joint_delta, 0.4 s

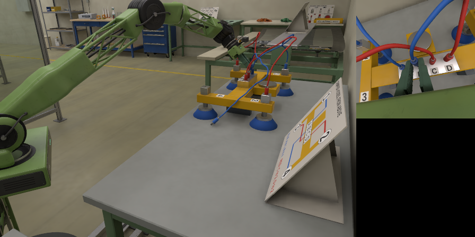R joints -16 58 52 -47 60 88, 1182 158 187, 43 -54 -73, -78 -62 0, 14. Torso joints 570. Base. Camera 308 -997 533, 34 85 -40, 92 -38 -4

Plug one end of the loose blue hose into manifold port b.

R500499503499499501486 B500500500
